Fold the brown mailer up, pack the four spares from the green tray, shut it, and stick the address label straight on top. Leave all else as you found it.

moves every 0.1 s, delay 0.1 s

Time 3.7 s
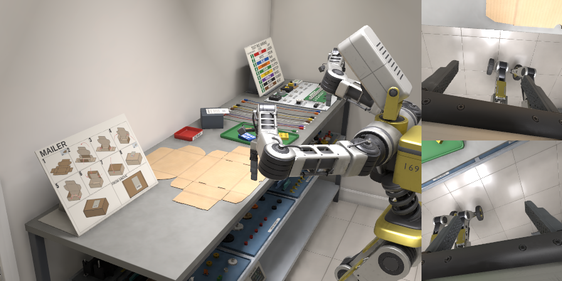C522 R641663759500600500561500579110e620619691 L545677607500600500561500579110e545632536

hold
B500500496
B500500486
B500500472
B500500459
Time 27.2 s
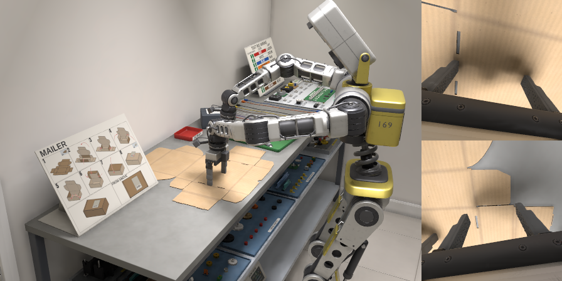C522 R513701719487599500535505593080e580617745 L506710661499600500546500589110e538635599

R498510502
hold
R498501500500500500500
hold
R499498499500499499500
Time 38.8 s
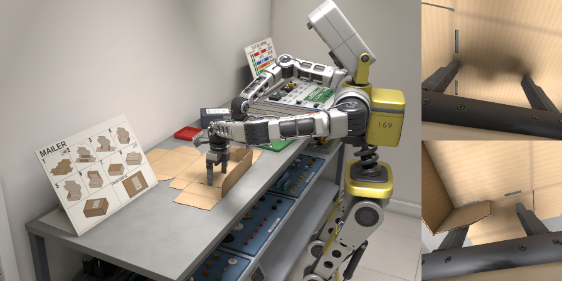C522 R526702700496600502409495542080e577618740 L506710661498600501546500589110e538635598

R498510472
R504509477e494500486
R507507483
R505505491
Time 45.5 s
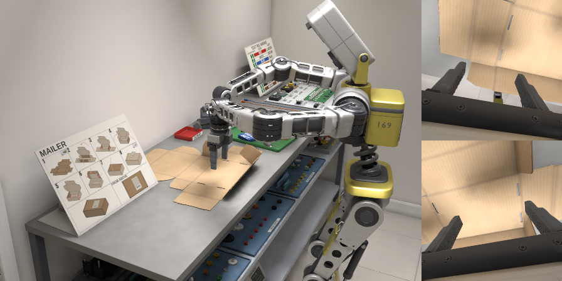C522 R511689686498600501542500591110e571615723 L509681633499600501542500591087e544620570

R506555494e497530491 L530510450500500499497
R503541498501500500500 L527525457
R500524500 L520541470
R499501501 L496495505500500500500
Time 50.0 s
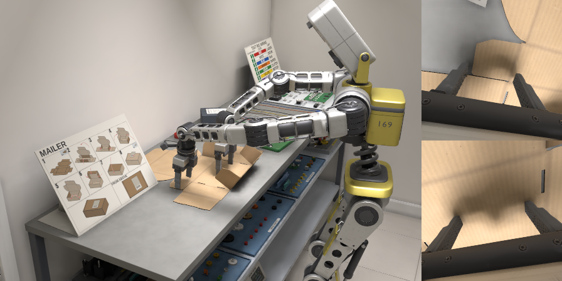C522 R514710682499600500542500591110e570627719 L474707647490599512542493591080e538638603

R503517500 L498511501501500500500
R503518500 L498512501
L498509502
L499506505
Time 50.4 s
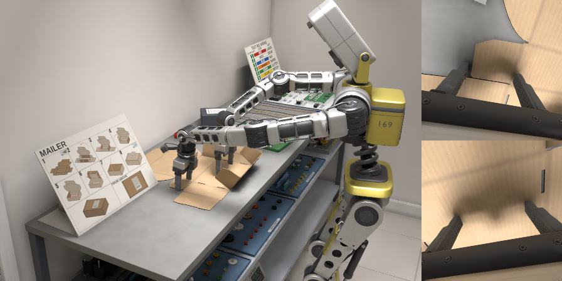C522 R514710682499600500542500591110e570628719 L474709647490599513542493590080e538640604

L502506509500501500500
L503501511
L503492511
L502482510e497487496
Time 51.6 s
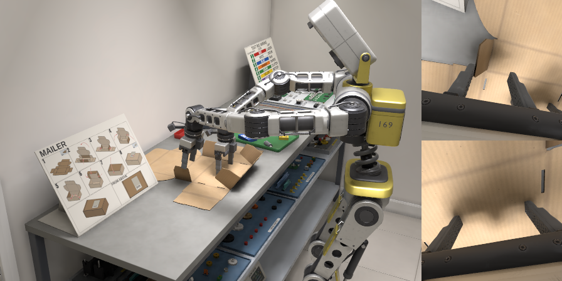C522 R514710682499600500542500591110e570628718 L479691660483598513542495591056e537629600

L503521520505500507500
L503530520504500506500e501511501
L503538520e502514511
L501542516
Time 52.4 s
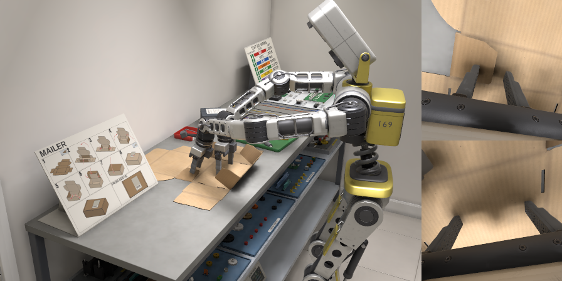C522 R514710682499600500542500591110e570628719 L484707674475595519543493590044e538637606

L485481491497499501500
L475477482496499502487
L470488477497500501500
L470499477498500501479
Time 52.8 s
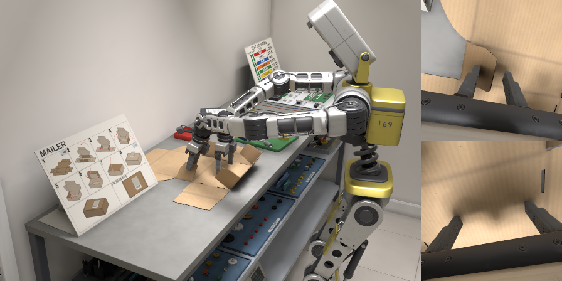C522 R514710682499600500542500591110e570628719 L479700670473595516542496590031e538634606

L476505483498500501500
L482508490
L491507497
hold
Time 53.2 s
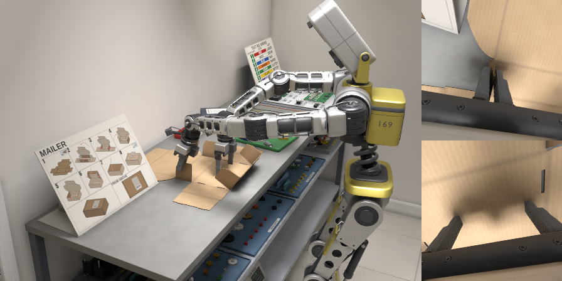C522 R514710682499600500543500590110e570628719 L469701661472595514543499591009e538636609

hold
hold
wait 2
L496503500
L496504501
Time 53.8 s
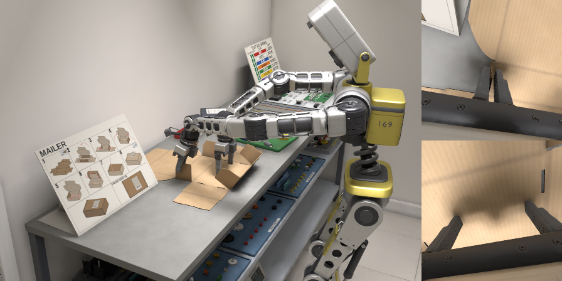C522 R514710682499600500543500590110e570628719 L469701661472595514542500591009e538636609

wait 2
L498502500
hold
R504512500 L498502500500500500497
R504500500
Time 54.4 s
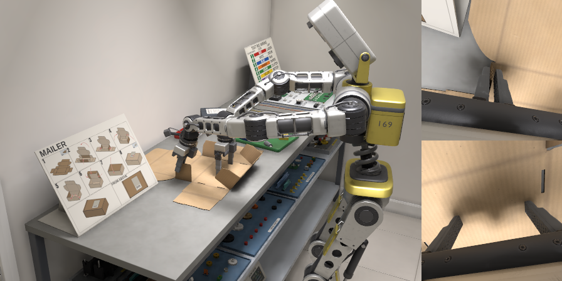C522 R514710682499600500543500590110e570627719 L468701662472595514542500591009e538636609

R504494500
R501493499 L500500500499500500497
R501496500 L501500501
R502499500500501500500 L502500502500501500500
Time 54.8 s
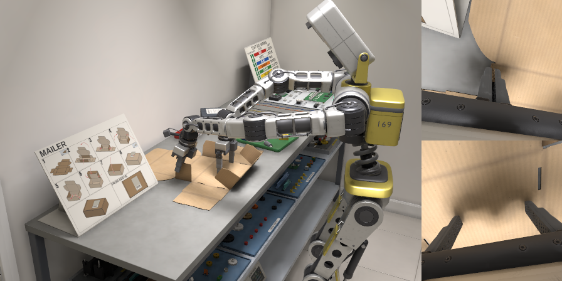C522 R515708682501600500542499591110e570626720 L468701662472595513542500591002e538636610

R504500500500502500500 L503500503500502500504
R505500500500503500500 L504500503500503500500
R506501500500503500500 L505501504500503500500
R505501500500502500500 L504501504500502500500
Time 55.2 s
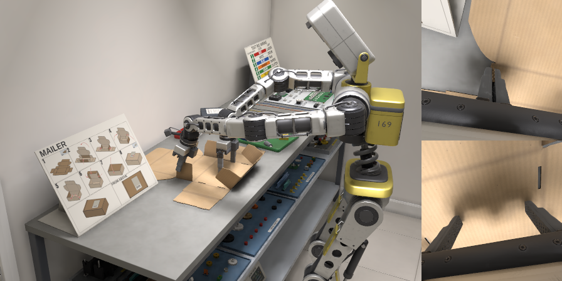C522 R517708682501600500545500589110e570625722 L469701663472595514545500589002e538636609

R504501500500502500500 L503501503500502499500
hold
R501503500
R500509500 L500500500500500500500
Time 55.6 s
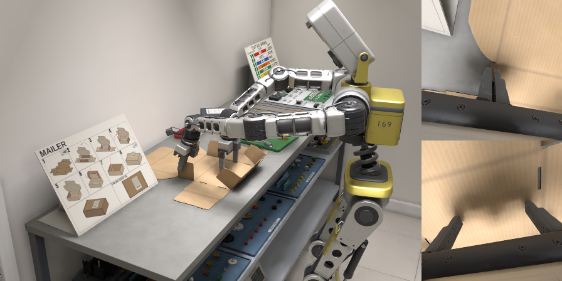C522 R519708682500600500548500588110e570624722 L470701664473595515547500588003e538636609

R500513500
R500514500e498506494
R501515500e499506494 Le499496501
R501516500
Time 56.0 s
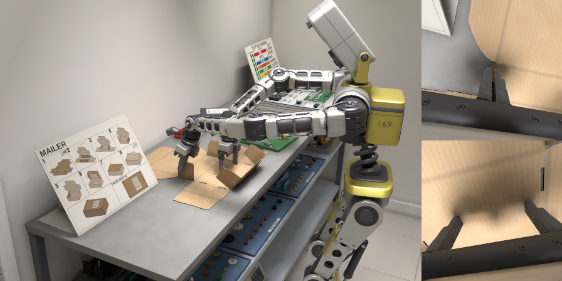C522 R519710682500600500548500588109e570625722 L470701664472595515547500588003e538635609

hold
hold
L503496498
L507492496
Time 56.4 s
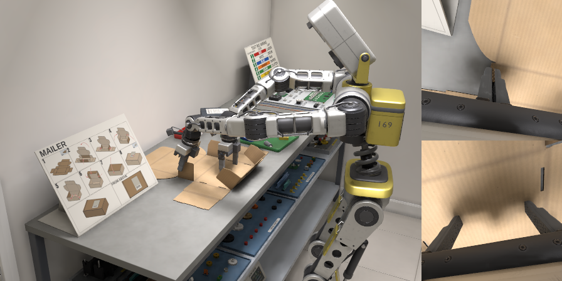C522 R519710682500600500548500588109e570625721 L470701664472595515547500588003e538635608

L512490493499499498500
L515489491499500497500
L518491491499500496500
L520493490
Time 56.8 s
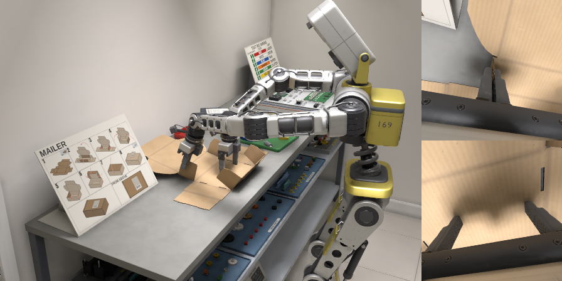C522 R519710681500600500547500588109e570625722 L475697661471595515546500589003e537631599

L522496490
L523500490498501496500
L523505490
L523508490
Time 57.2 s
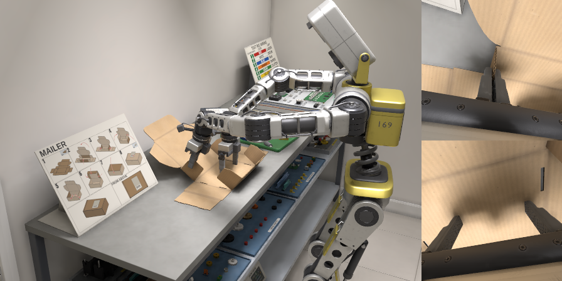C522 R519710681500600500546500589109e570625721 L483695657472595514546500589003e538629590

L523512490498501495500
L521516490
L519520491498502495500e502503491
L516523492e502503493
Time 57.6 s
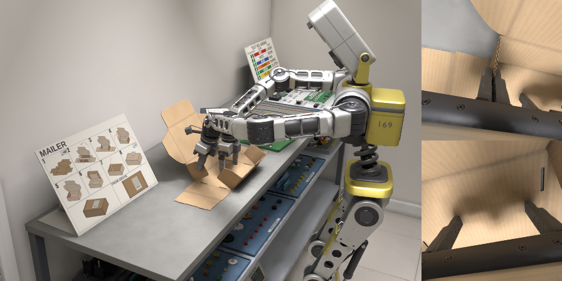C522 R519710681500600500546500589109e570625721 L491697653473595513546500589003e539629583

L512526495
L508528497
L504529499
L501528500499501497500
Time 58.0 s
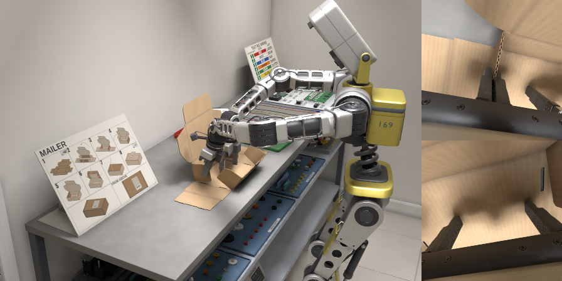C522 R519710681499600500546500589109e570625721 L495702650474596513546500589003e540630582

L499525501
L498523501
L498519502
hold
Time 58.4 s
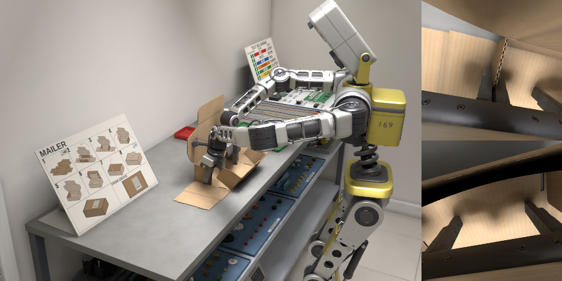C522 R518710681499600500547500588109e570625721 L496708650475596513546500589003e540633582

L499512501
hold
R501511502501500499493
R500490503502500502500 L498510501499501497500
R500464505503500505493 L498508501498501497500
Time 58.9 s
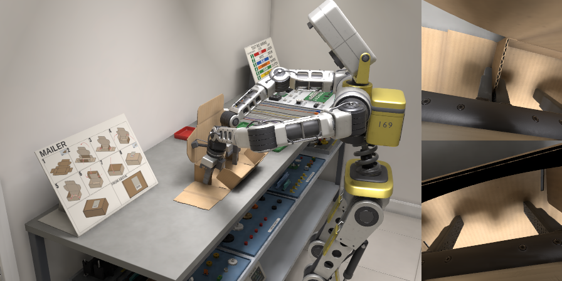C522 R519710682499600501547500588103e570625721 L495708650476596513546500589003e540634582

R501443506504500509493e508451514 L500505500498500497500
R508442508506500511493 L501503499498499496500
R517450514508500515493 L500502499
R526460520510500518493 L500501499498500498500
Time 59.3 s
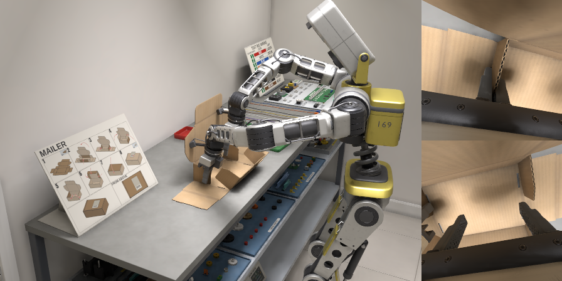C522 R522684686480597510547501588088e577601730 L495708651480597511546500589003e539633584

R532484526511500518493 L500501499499500498500
R533511529510500517493e513486514 L500501499
R523536522506500511493e497520516
R512551511502500505493e486547514
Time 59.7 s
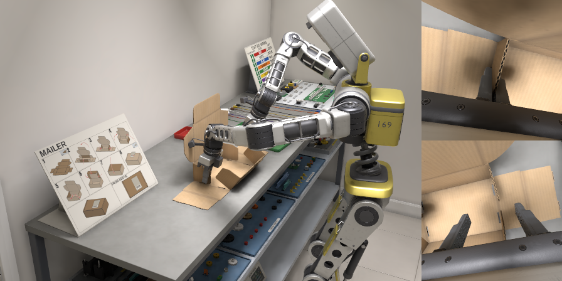C522 R535687697457588522547500588074e582595737 L495708650482598510546500589003e539633585

R504554504501501502493e485554510
R500547501501500501493e490551508
R493529504501500500493e496534506
R486512508500500500493
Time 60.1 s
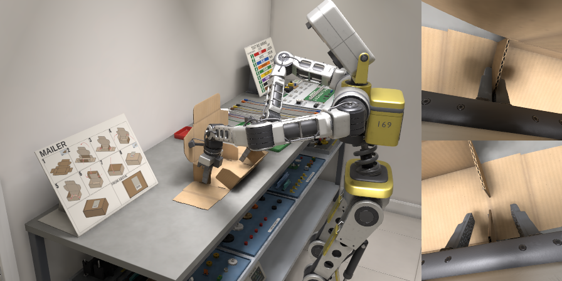C522 R536705698456587523547500588060e578612740 L495708650481598510546500589003e539633585

R484506509500500500493
R484507509500500500493
R486507508500500500493
R488507506501500500493e499508500
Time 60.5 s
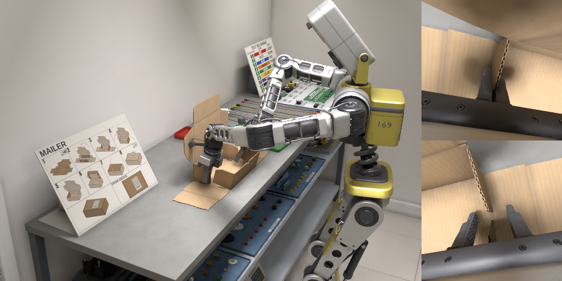C522 R528706702456587523547501588046e578617742 L495708650481598510546500589003e539633585

R492505502501500500493e499508500
R497503498500500501493
R499502498501500501493
R500502499501500500493
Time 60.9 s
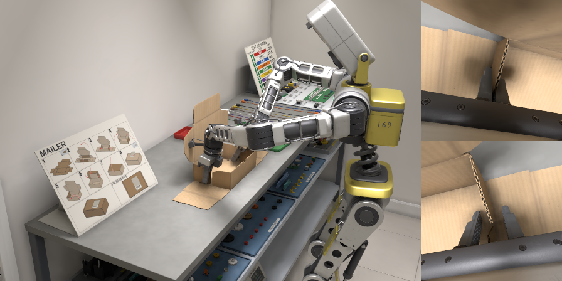C522 R526707702456587523547500588032e578619742 L495708650481598510546500589003e539633585

R500502499500500500493
R500502499500500501495
hold
R501502500501500500500
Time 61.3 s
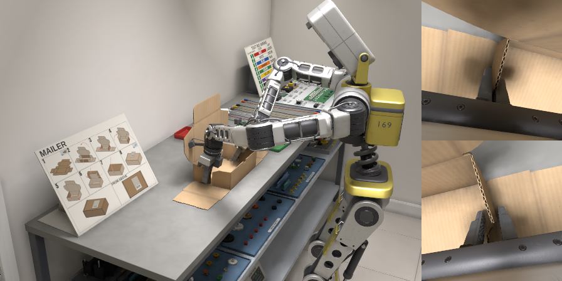C522 R526707702456587523547501588024e578619742 L495708650481598510546500589003e539633585

hold
R501502500501500500486 L499502500500500500490
R500502499
R499503498500500500495
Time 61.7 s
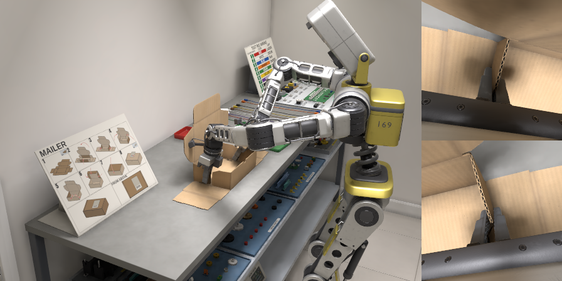C522 R526707703456587524547500588010e578619742 L495708650481598510546500589003e539633585

R499503498500500500495
hold
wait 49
L499502500500500500524
hold
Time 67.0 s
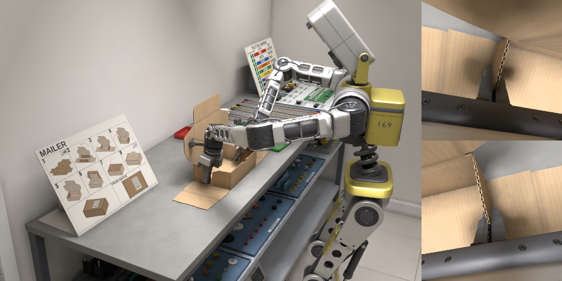C522 R526707702456587523547500588003e578619742 L495708650481598510546500589002e539633585

hold
L500500500
L500497500500500500506
L500476496499500499500
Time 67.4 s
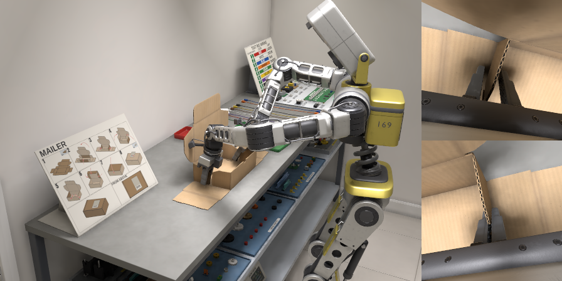C522 R526707702456587523547500588003e578619742 L495708650481598510546500589033e539633585

L501452492498500496508e500475492
L499442485498501494500e501471487
L496445476499501493506e504475485
L489459464499501492500e505483484
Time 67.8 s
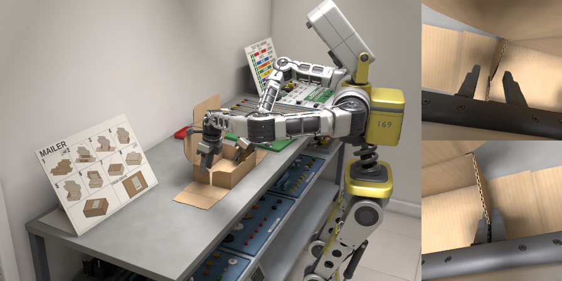C522 R526707702456587523547500588003e578619742 L495691647486599508547500588040e539625581

L482475454499501491505e506492484
L477494449500500491500e504501488
L476511449501500492500e502507493
L481532460500500494500
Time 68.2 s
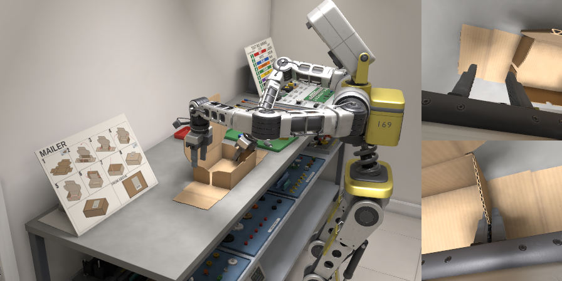C522 R526707702456587523547500588003e578619742 L487680625500600508547493588051e542622574

L487548475
L493558488
L497559496
L499538500
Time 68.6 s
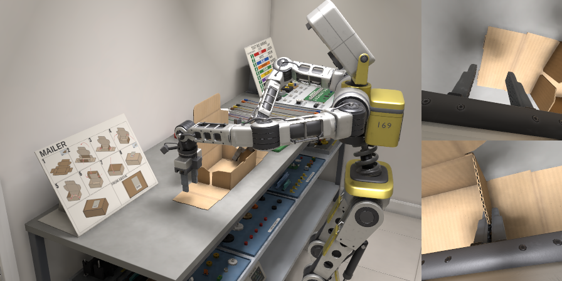C522 R526707702456587523547500588003e578619742 L482701615505600508547491588051e541634577

L500513501
hold
L500501500500500500500
hold
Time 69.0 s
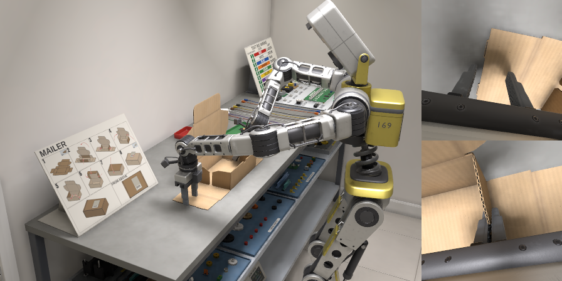C522 R526707702456587523547500588003e578619742 L482708615504600507547492588051e541635577

hold
L500505502
L500509503
L500509503
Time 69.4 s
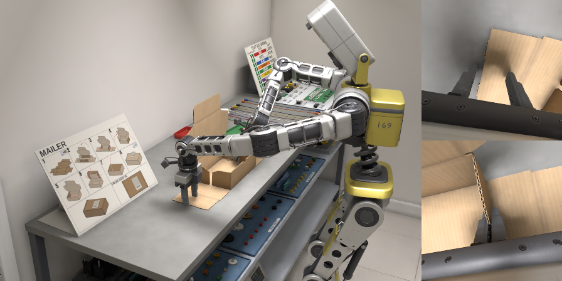C522 R526707702456587523547500588003e578619742 L482709615504600508547491588051e541636578

L501506504
L504506508
L506504512e499498502
L507497513
